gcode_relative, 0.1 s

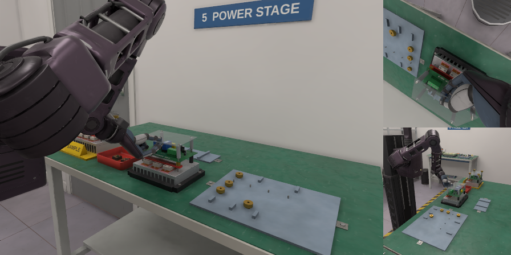R 440 -18 115, 97 -25 6, 5 -2 -100, 0, tips 13 34 104, 20 44 105, 4 44 105, -9 36 47, -18 35 43. Base. Camera -59 -476 324, 80 55 -24, 57 -82 2

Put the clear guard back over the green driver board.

G91 G1 X-0.1 Y-0.3 Z-0.5
M100 (thumb) -1.0 -7.6 3.0
M100 (index) 0.9 3.5 1.0
M100 (middle) 0.0 3.0 1.5
